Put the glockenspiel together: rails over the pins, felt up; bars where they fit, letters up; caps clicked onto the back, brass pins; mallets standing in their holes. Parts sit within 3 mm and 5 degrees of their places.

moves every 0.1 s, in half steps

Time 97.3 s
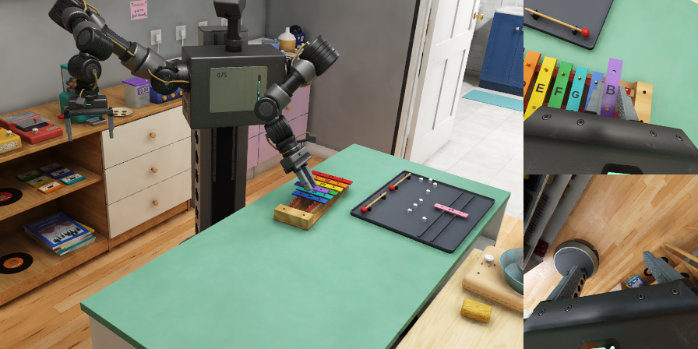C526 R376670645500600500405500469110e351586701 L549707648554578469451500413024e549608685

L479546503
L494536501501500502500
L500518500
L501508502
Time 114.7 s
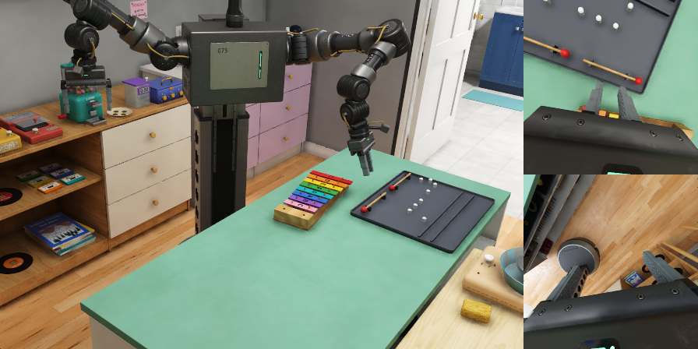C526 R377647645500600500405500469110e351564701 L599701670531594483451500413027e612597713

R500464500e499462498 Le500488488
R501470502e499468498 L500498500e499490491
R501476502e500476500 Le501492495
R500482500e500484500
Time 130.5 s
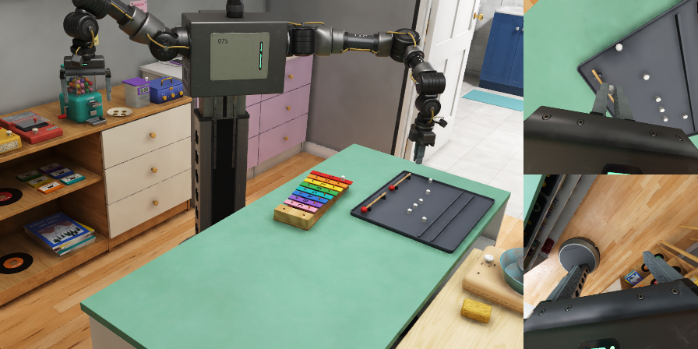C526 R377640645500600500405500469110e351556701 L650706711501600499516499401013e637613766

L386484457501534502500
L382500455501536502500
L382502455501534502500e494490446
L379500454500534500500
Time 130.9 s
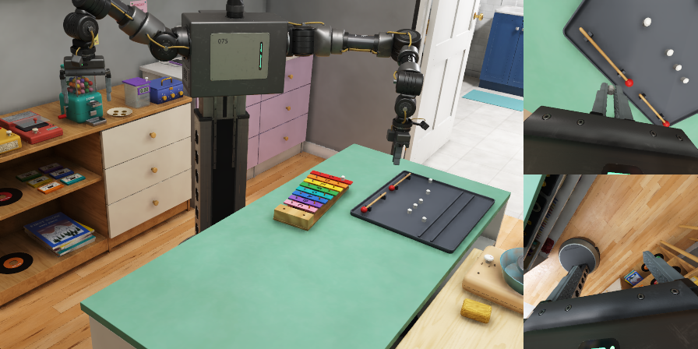C526 R377640645500600500405500469110e351557701 L627705702501600500492500400013e637612758

L382498455500534500500
L382500455501534502500
L382500455501534502500
L382500455499534503500e468496408
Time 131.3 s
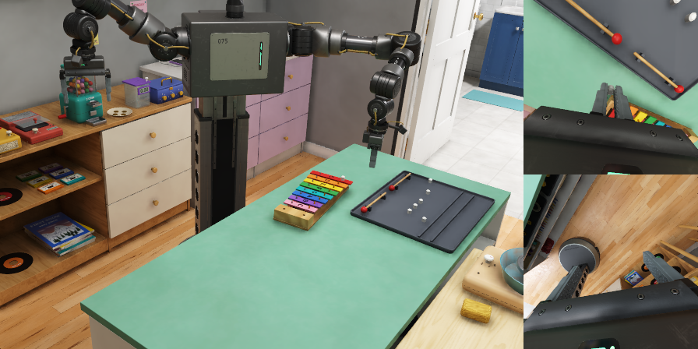C526 R377640645500600500405500469110e351556701 L604705694501600500470500405013e633611743

L383500457498534501500e461494405
L385498456500530500500e454496400
L390502457500524500500e449502403
L411522466501516502500e453510418
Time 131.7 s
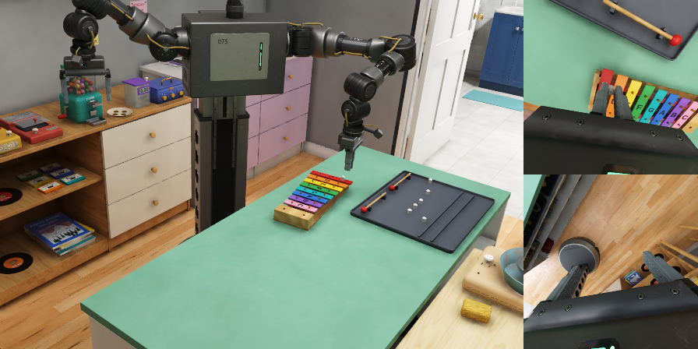C526 R376640645500600500405500469110e351557701 L583705685501600500453500412013e624611724

L440540477e465524444
L471544489
L492536498
L501520502
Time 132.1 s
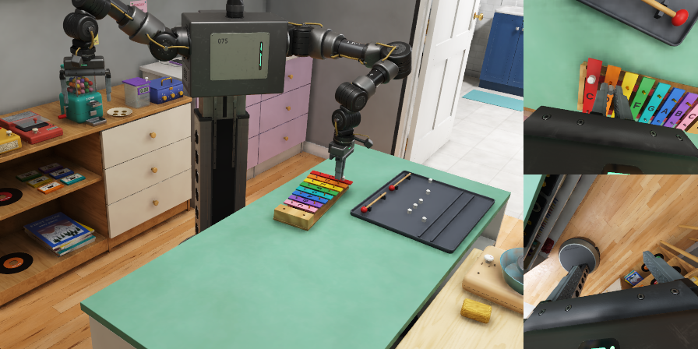C526 R377640645500600500405500469110e351556701 L577712683500600500451500413013e619615716

L501510502
hold
hold
hold
hold
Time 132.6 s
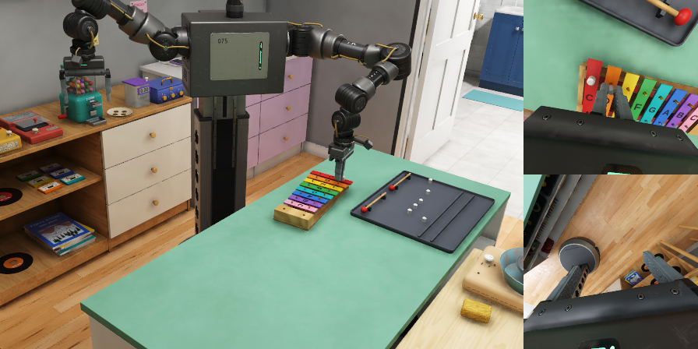C526 R376640645500600500405500469110e351556701 L577714683500600500451500413013e619616716

L500502500
L502504499
L500506500
L500508500
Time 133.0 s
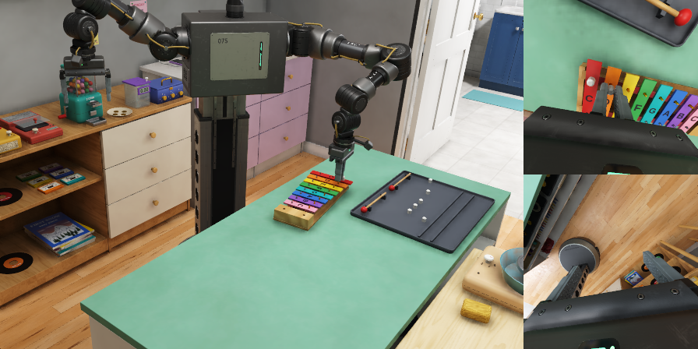C526 R376640645500600500405500469110e351556701 L577714683500600500451500413013e619617716

L500510500
L500514500
L500514500
L500516500
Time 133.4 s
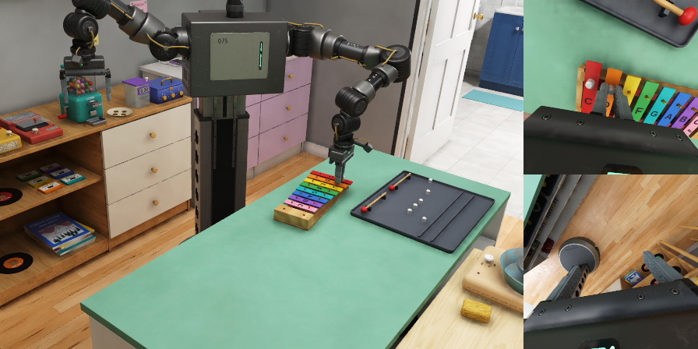C526 R377640645500600500405500469110e351556701 L577717683500600500451500413013e619618716

L500514500
L500516500
L498516501
hold
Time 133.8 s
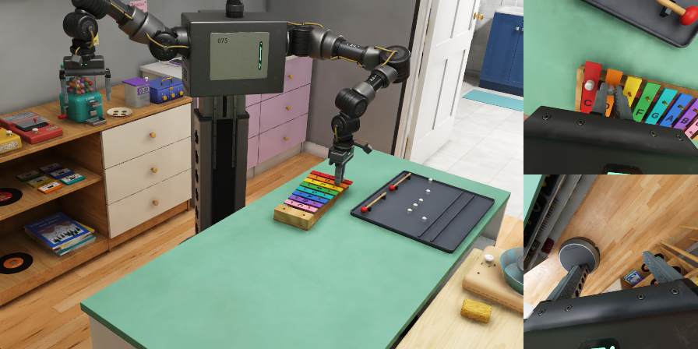C526 R376640645500600500405500469110e351556701 L577718683500600500451500413014e619619716

L500504500
L500496500
L500492500
L500488500
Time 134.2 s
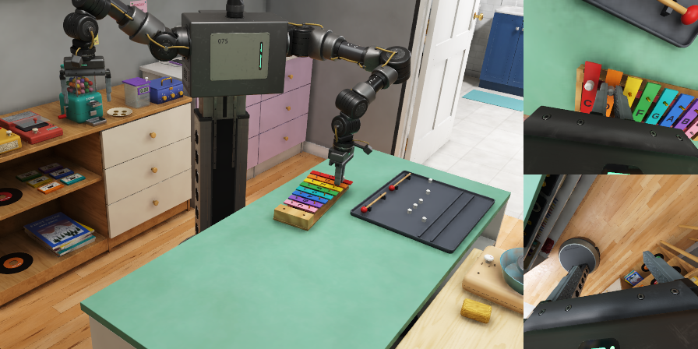C526 R377641645500600500405500469110e351557701 L577718683500600500451500413013e619619716

hold
hold
hold
hold
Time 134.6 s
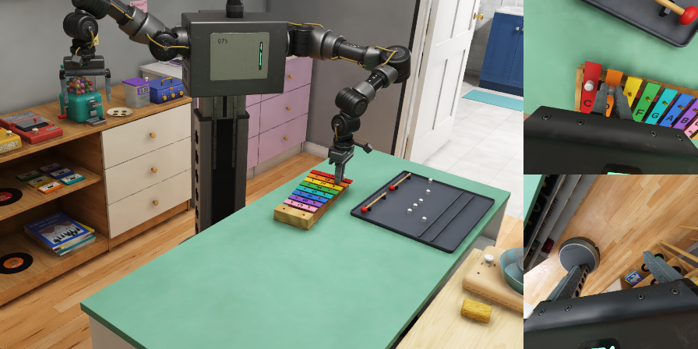C526 R376640645500600500405500469110e351556701 L577717683500600500451500413013e619619716

L500496500500500500510
hold
hold
hold
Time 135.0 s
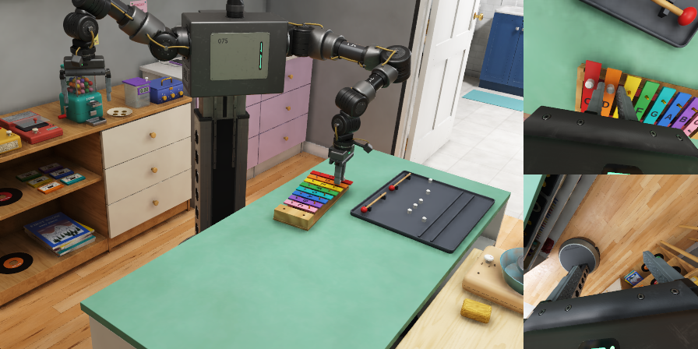C526 R377640645500600500405500469110e351556701 L577716683500600500451500413023e619618716

hold
hold
L501482502
L507460505500498500505
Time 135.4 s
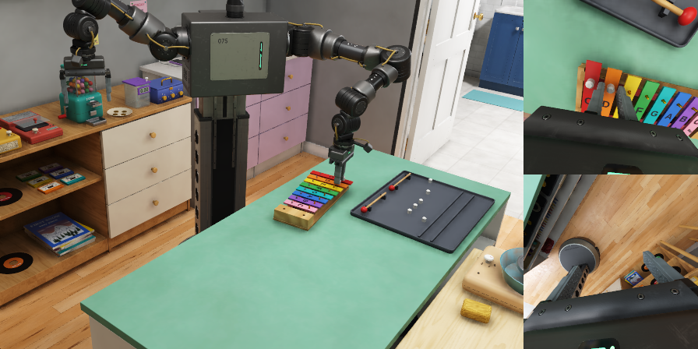C526 R377640645500600500405500469110e351556701 L577716683500600500451500413023e619618716

L537442513500494500500
L574442524500484500500
L609462537500464500500e555468595
L630484545500444500500
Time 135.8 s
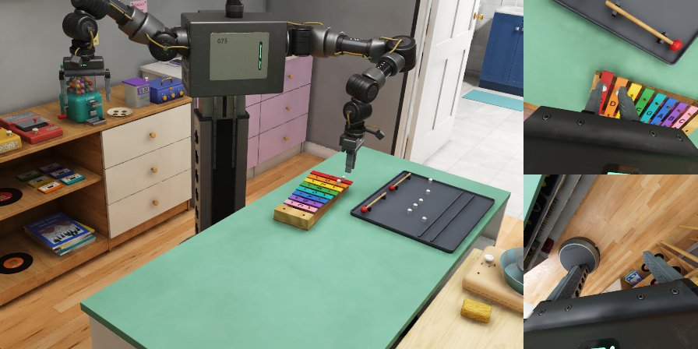C526 R376641645500600500405500469110e351557701 L589705687500600500461500408028e626611727

L638498548500432500500
L642500547500428500500
L640500547500428500500
L641500548500426500500
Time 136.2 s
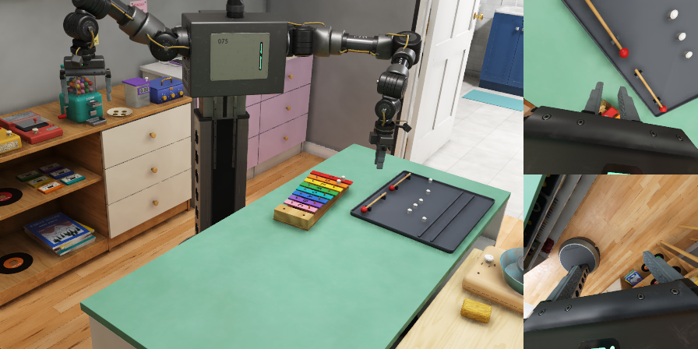C526 R377640645500600500405500469110e351557701 L616705696499600500507500400028e635612749

L638500548502426499500
L640500547501426497500e510500557
L639500545501428497500
L639502545499428498500
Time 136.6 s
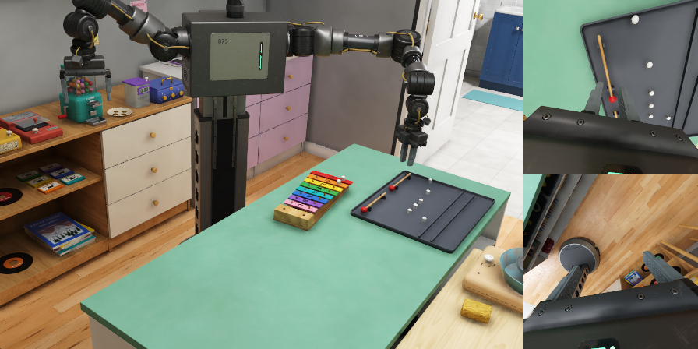C526 R377640645500600500405500469110e351557701 L643705705500600500554500416028e637613761

L632508544500438500500
L620518540500450500500
L584542526501470497500
L545560514501486497500
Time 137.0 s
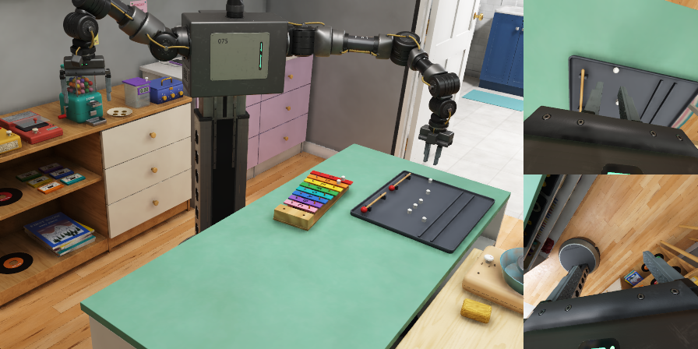C526 R377640645500600500405500469110e351557701 L666709713499600500580501439028e637616761

L515558503
L503540498
L498522497
L497510499
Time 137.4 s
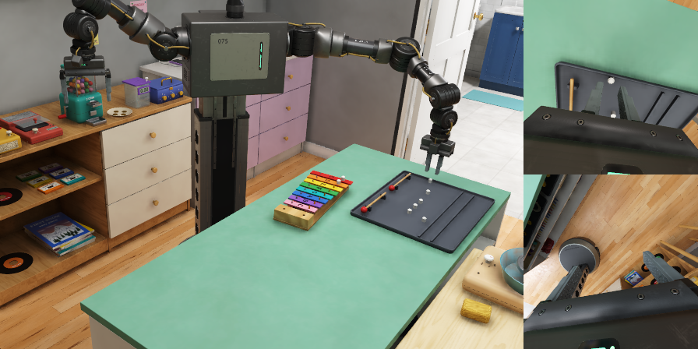C526 R377640645500600500405500469110e351557701 L668718713500600500580500441028e636620758

L500504500
hold
hold
hold
L500512500
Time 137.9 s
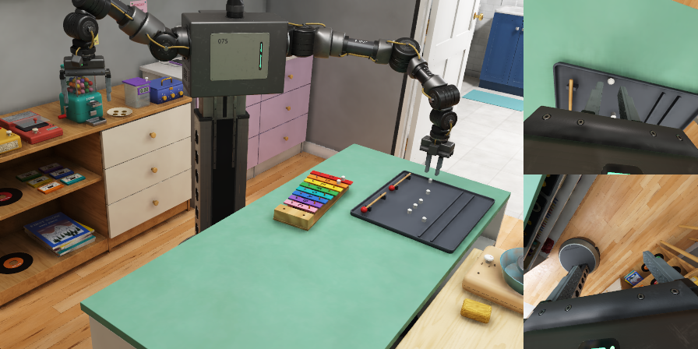C526 R377640645500600500405500469110e351557701 L668718713500600500580500440028e636620758

L500524500
L500534500
L499536498
L499530498
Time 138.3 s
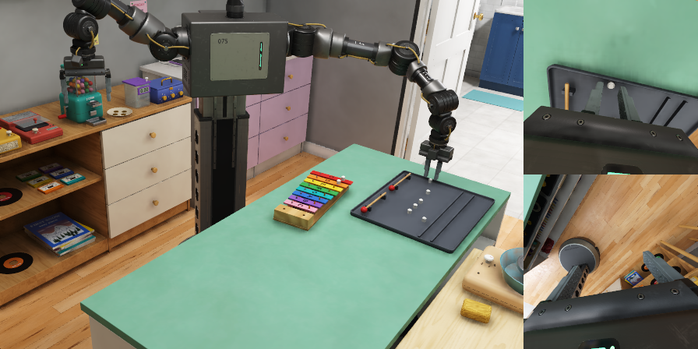C526 R377640645500600500405500469110e351557701 L668724713500600500580500440028e636623756

L500522500e498504489
L501512502
L500506500
hold
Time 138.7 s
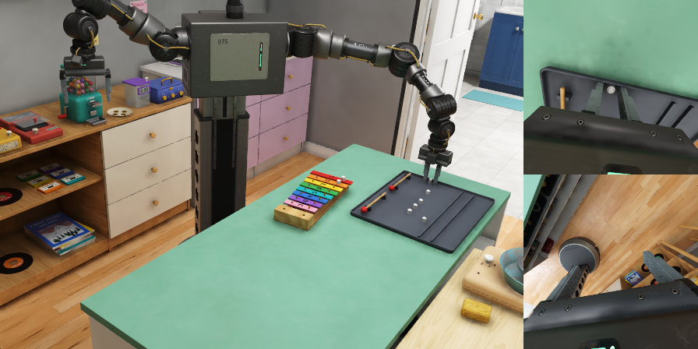C526 R376640645500600500405500469110e351557701 L668727713500600500580500440028e636624754

hold
hold
L500500500500500500472
hold
hold
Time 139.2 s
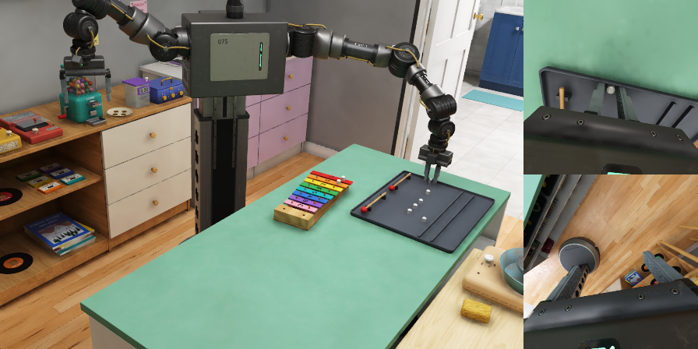C526 R377640645500600500405500469110e351557701 L668727713500600500580500440016e636624754

hold
hold
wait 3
L498478501
L498454501500502500500
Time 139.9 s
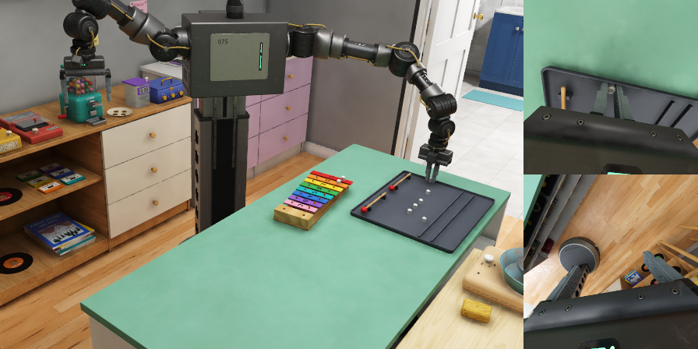C526 R377640645500600500405500469110e351557701 L668725713500600500580500440013e636623755

L494420497500506500500
L480400493500512500500
L443406477500528500500
L403432463501546502500
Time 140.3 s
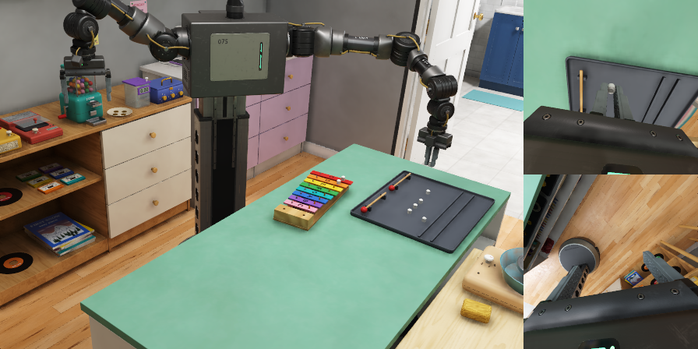C526 R377640645500600500405500469110e351557701 L661708711501600499572499431013e637615761

L374466453503560501500
L365486446501564502500e497484474
L361498446501564502500e493490456
L361500446501564502500e489492441
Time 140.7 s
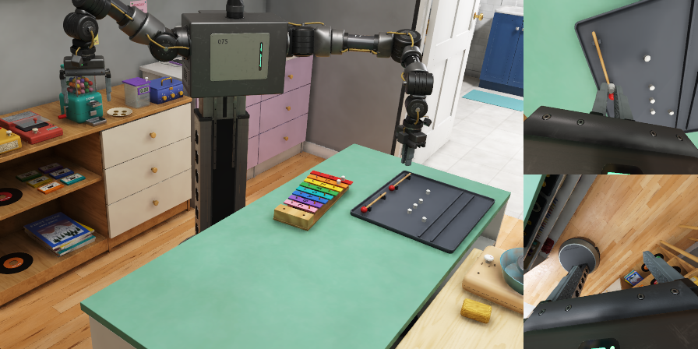C526 R377640645500600500405500469110e351557701 L635705701501600500538500407013e636612758

L359502447500564500500e485494430
L361500446498564501500e478492418
L361500446499564503500
L362500445501564502500
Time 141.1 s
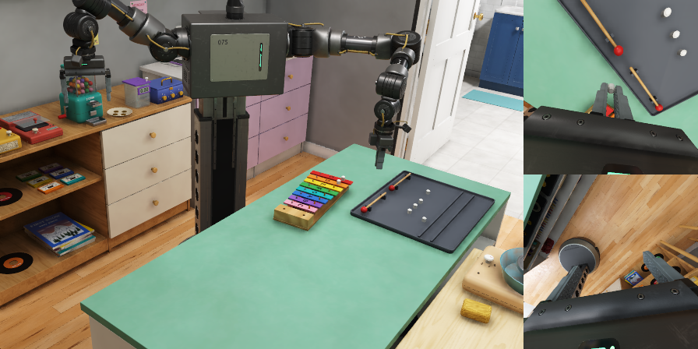C526 R377640645500600500405500469110e351557701 L609705690500600500496500400013e633611743

L361500446501566502500
L362498445500564500500
L367500449500552500500e440494391
L377504455500540500500e434494397
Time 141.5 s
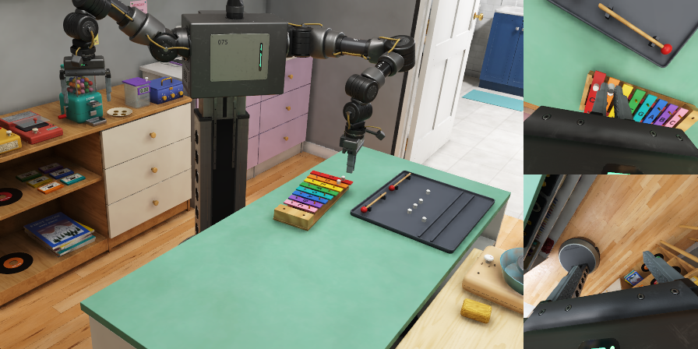C526 R377640645500600500405500469110e351557701 L583705680501600500458500409013e623610721

L404520465501524502500
L435540475
L470546487
L491536496498500501500
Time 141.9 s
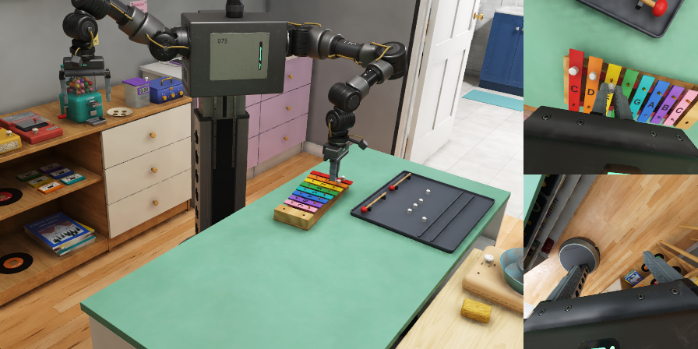C526 R376641645500600500405500469110e351556701 L571712676500600501451501413013e614614709

L501520502
L501510502
hold
hold
